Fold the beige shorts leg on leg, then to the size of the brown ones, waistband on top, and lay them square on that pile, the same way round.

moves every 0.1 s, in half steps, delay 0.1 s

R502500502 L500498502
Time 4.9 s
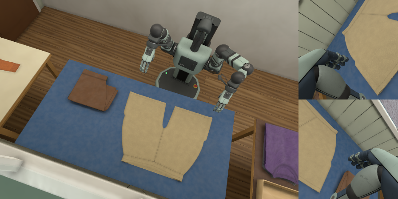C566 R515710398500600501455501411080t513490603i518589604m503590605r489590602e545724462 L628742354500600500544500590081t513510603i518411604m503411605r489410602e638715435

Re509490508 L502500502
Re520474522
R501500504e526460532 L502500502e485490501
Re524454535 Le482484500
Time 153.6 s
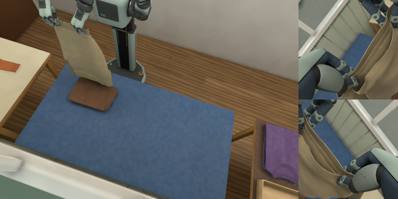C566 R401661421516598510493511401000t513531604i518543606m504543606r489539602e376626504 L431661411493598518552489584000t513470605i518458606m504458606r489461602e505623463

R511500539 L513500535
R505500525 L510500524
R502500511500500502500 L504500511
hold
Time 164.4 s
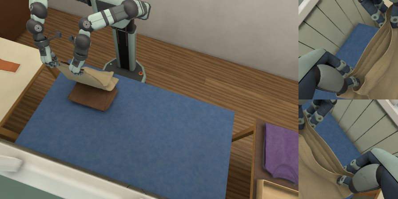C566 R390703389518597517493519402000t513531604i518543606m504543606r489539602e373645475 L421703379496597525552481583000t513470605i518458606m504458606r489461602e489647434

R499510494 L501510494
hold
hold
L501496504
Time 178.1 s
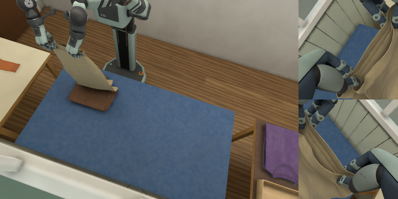C566 R396676396524595520495522403000t513531604i518543606m504543606r489539602e382636480 L426675386501596528550475583000t513470605i518458606m504458606r489461602e481637447

R493518472504500499500 L495520473504500499500
R493520474e527534456 L495520475
R494522478502500500500e524534460 L494522478502500498500
R494520480504500499500e521532465 L496522481504500499500
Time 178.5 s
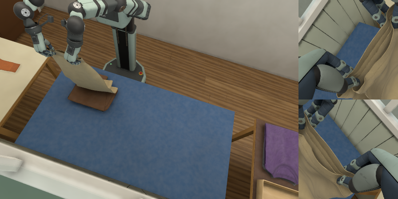C566 R394681390525594523495525403000t513531604i518543606m504543606r489539602e387641472 L424679379502595531550473582000t513470605i518458606m504458606r489461602e474644444

R495520483e520530469 L497520483
R495520485502500500500 L497522485502500500500
R496522487502500500500 L498522487502500500500
R496520489502500500500 L500522490
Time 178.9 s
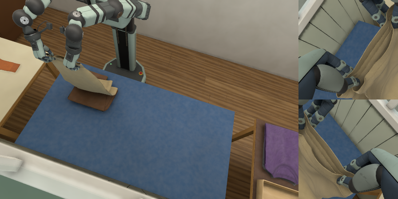C566 R392685385526593525495527404000t513531604i518543606m504543606r489539602e390647467 L422684375503594533550470581000t513470605i518458606m504458606r489461602e470651440

R498518491502500500500 L500520490502498500500
R498518491502500500500 L500520492
R497518493502498500500 L499520494502500500500
R499518496502500500500 L501516496
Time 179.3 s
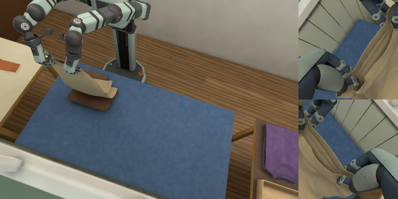C566 R391690382525593527495529404000t513531604i518543606m504543606r489539602e392651463 L422689372503594534550469581000t513470605i518458606m504458606r489461602e468656438

R500510500 L502510500502500500500
R501502504500500500500
R501498506
hold
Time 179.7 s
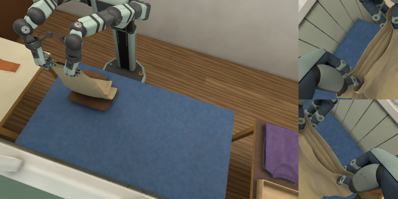C566 R391692381525593528495530405000t513531604i518543606m504543606r489539602e392654461 L421691371503593536550468581000t513470605i518458606m504458606r489461602e468659436

L505500507
hold
R501500506
R500498508
